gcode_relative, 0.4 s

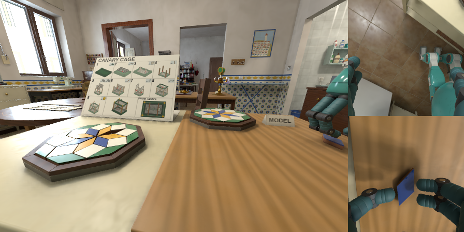R 311 -474 34, 1 1 -100, 35 94 1, 27, tips 0 -23 129, 12 21 131, -12 21 131. L 289 357 268, 0 0 -100, 0 -100 0, 126, tips 0 75 145, 12 -74 147, -12 -74 147. Base. Head -19 16. Camera 181 -30 155, 91 -31 -27, -32 -95 0

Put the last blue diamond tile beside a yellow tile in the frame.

T1 G91 G1 X1.8 Y0.0 Z-15.2 A0.0 B0.0 C0.5 S27.2
